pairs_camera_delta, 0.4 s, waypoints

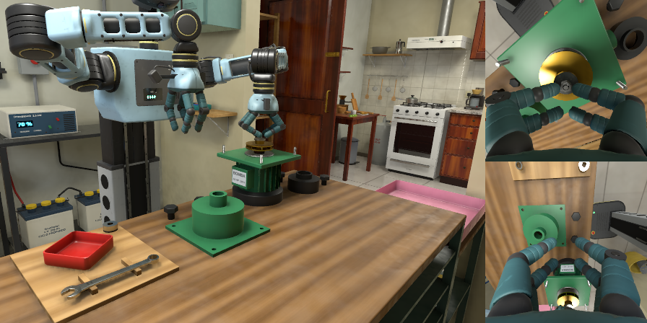R -134 -86 815, -2 97 25, -69 -20 70, 25, tips 19 -21 131, 19 21 131, -19 21 131, -19 -21 131. L 54 -62 993, -3 97 25, 98 -2 19, 13, tips 19 14 108, 19 -15 108, -19 -11 107, -19 11 107. Base. Camera 1253, 3 -97 -25

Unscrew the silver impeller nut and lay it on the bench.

R: position x=+0 y=+0 z=+0 thumb thumb_x=+0 thumb_y=+0 thumb_z=+0 index index_x=+0 index_y=+0 index_z=+0 middle middle_x=+0 middle_y=+0 middle_z=+0 ring ring_x=+0 ring_y=+0 ring_z=+0 | L: position x=-19 y=-2 z=+7 rotation rx=-2.0 ry=+64.9 rz=+17.0 grip=+1 thumb thumb_x=+0 thumb_y=+0 thumb_z=+1 index index_x=+0 index_y=+0 index_z=+0 middle middle_x=+0 middle_y=-4 middle_z=+2 ring ring_x=+0 ring_y=+3 ring_z=+2 | base forward=+0 left=+0 turn_left=+0.0
